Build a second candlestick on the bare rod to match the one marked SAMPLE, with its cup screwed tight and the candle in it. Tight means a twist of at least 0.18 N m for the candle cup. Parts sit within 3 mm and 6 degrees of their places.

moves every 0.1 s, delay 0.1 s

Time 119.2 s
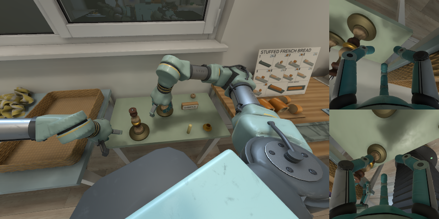C548 R502602344478597510555521419058t500463647i532519647m468518646e583559345 L441613318498590544447536424050t500533647i529483647m471484647e385534263 E471548

R560519507503474492500
R561519506503473492500
R561518505502473492500
R560517504502473493500
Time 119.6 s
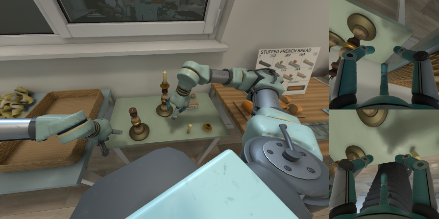C548 R524610347484599507580517443058t500463647i532519647m468518646e603557335 L441613318498590544447536424050t500533647i529483647m471484647e384534263 E471548

R560517502501473493500
R561517501501473493500
R561516500501474493500
R561516499500475494500
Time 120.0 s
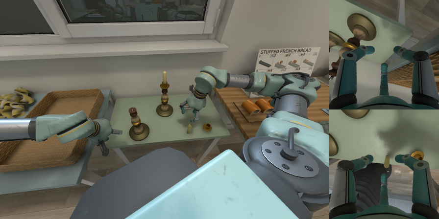C548 R547617348491599504596510473058t500463647i532519647m468518646e618554321 L441613318498590544447536424050t500533647i529483647m471484647e384534263 E471548

R560516498500476494500
R557518497499476495500
R548518497499477495500
R538518498499479495500
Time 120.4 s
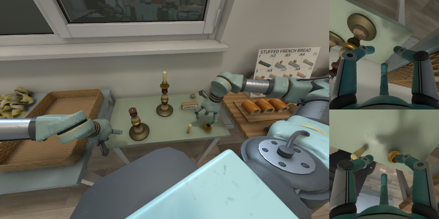C548 R568624347496600501600504502058t500463647i532519647m468518646e628550309 L441613318498590544447536424050t500533647i529483647m471484647e384534263 E471548

R524515498499484496500
R512512499500488498500
R504506499500494499500
R501502499
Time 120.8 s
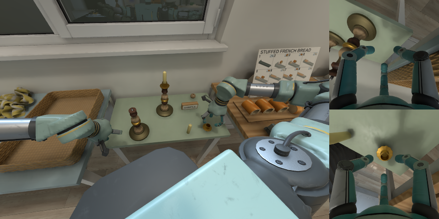C548 R574629347499600500598501519058t500463647i532519647m468518646e629550307 L441613318498590544447536423050t500533647i529483647m471484647e384534263 E471548

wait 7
R499498499
hold
hold
R499504499t500506500i496497500m504498500
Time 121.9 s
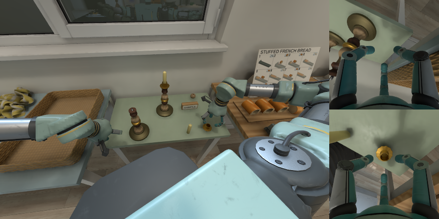C548 R574629347500600500598500519058t500463647i532519647m468518646e629550307 L441613318498590544447536423050t500533647i529483647m471484647e384534263 E471548

R499510499500499499500
R500519499t500506500i496497500m504498500
R500523499t500501500i499500500m501499500
R500524498t500507498i491495498m508495498
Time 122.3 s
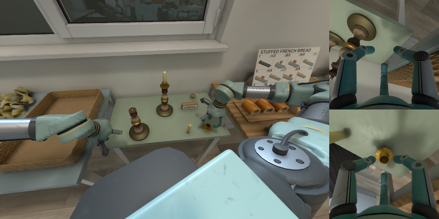C548 R574635347500600500598500520048t500470647i528516647m472516646e628551309 L441613318498590544447536423050t500533647i529483647m471484647e384534263 E471548

R500521499t500501500i498499500m502499500
R499515499t500506498i493496498m506497498
R499510499t500497501i502501501m499501501
R500504499
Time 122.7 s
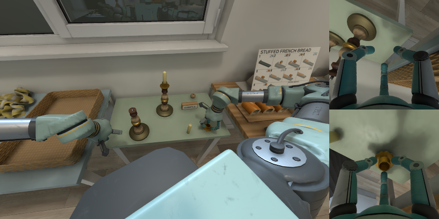C548 R574642347500600500598500520037t500474646i523513646m476514645e626553311 L441613318498590544447536423050t500533647i529483647m471484647e384534263 E471548

Ri503502501
hold
hold
Rt500505500i496498500m503498500
Rt500506500m504498500
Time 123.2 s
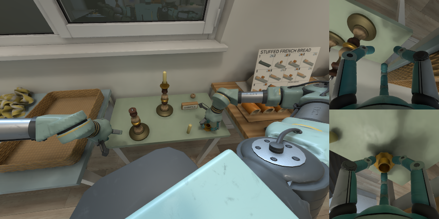C548 R574643347500600500598500520042t500471647i525515647m475514646e626553311 L441613318498590544447536423050t500533647i529483647m471484647e384534263 E471548

Rm504498500
Rt500506500i496497500m504498500
Rt500506500i496497500m504498500
Rt500506500i496497500m504497500
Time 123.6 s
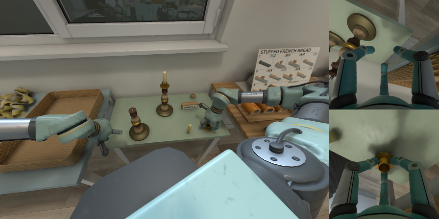C548 R574643347500600500598500520030t500478647i520511647m480512647e626553311 L441613318498590544447536423050t500533647i529483647m471484647e384534263 E471548

Rt500501500i495498500m504497500
Rt500507497i492496497m507495497
Rt500520490i477487486m523486486
Rt500531480i465480471m535479471
Rt500534478i462478467m539478467
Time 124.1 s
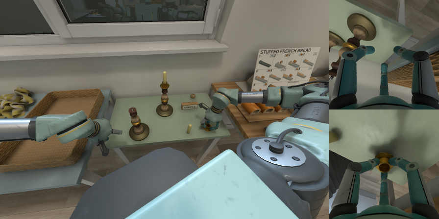C548 R574643347500600500598500520025t500481647i518510646m481511646e626553311 L441613318498590544447536423050t500533647i529483647m471484647e384534263 E471548

hold
Rt500532479m538478468
hold
R499497499
R499490499500498500500
R497481499500495500500
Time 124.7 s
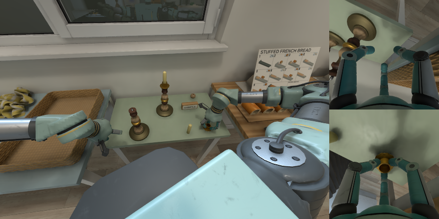C548 R574642347500600500598500520024t500482646i517510646m482511646e626553311 L441613318498590544447536423050t500533647i529483647m471484647e384534263 E471548

R491468499500490500500
R483458498500485500500
R471453498500481500500
R461454498500478500500
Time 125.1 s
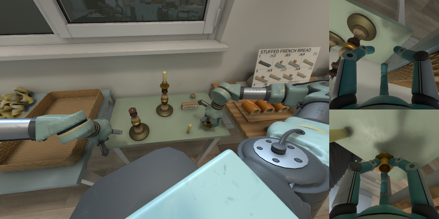C548 R570631347500600500594500533024t500482646i517511646m482511646e626552311 L441613318498590544447536423050t500533647i529483647m471484647e384534263 E471548

R453458498500477500500
R449462498500476500500e470504537
R447464497500476500500
R446466497500475500500
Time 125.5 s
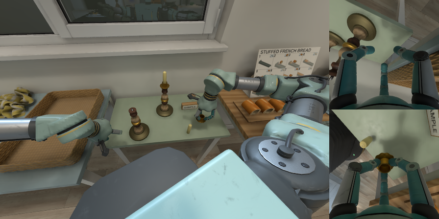C548 R553616347500600500580500559023t500482646i517511646m482511646e617553323 L441613318497590544447536423050t500533647i529483647m471484647e384534263 E471548

R445467495500474500500
R445468495500473500500
R445469494500473500500
R444469493500472500500i464477468
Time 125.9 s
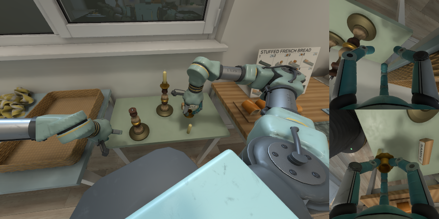C548 R533605345500600500556500583024t500482646i517511646m482511646e600551337 L441613318497590544447536423050t500533647i529483647m471484647e384534263 E471548

R444470492500471500500
R444470492500471500500
R444471492500471500500
R444470492500472500500
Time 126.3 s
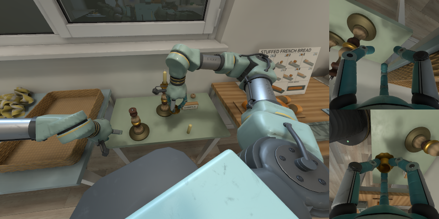C548 R513594343500600500523500597024t500482646i517510646m482511646e579544346 L441613318497590544447536423050t500533647i529483647m471484647e385534263 E471548

R444470492500473500500
R444470492500473501500
R444470492500474501500
R445471493500474501500
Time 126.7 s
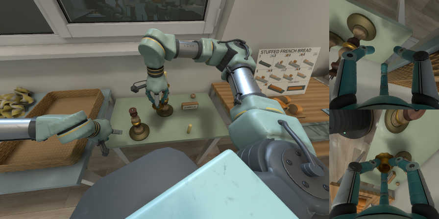C548 R493584341500600500488500599024t500482646i517510646m482511646e558535350 L441613318498590544447536423050t500533647i529483647m471484647e385534263 E471548

R447473494500475500500
R451476496500476500500
R459482499501478501500
R469489501501481501500
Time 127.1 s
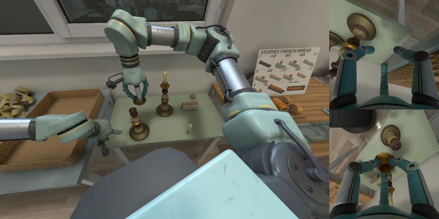C548 R474575339501600499458501591023t500482646i517510646m482511646e541526348 L442613318498590544447536423050t500533647i529483647m471484647e385534263 E471548

R480495503501486501500e481500497
R489499503500490500500e488504499
R496500502e495504500
Re498501500
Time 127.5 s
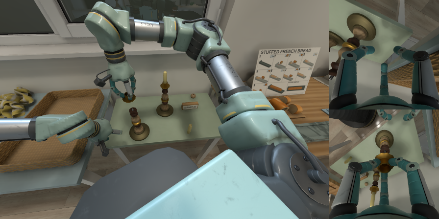C548 R466574340500600500443500582023t500482646i517510646m482511646e535525347 L442613318498590544447536424050t500533647i529483647m471484647e385534263 E471548

hold
hold
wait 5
R502499499
hold
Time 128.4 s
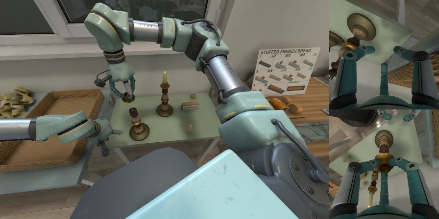C548 R466574341500600500442500582023t500482646i517510646m482511646e535526347 L442614318498590544447536423050t500533647i529483647m471484647e385534263 E471548

Rt500531480m538478467
hold
hold
R501504498
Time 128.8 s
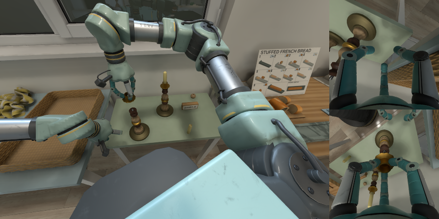C548 R466574341500600500442500582023t500482646i518510646m483511646e535526347 L442614318498590544447536424050t500533647i529483647m471484647e385534263 E471548

R501510498
R501518498
R501522499
R501523499
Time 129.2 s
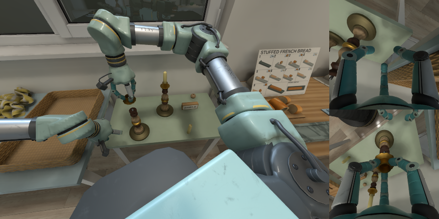C548 R466579340500600500442500582023t500482646i518510646m483511646e536529348 L442614318498590544447536424050t500533647i529483647m471484647e385534263 E471548

R501520499
R500514498
R500509498500499501500
hold
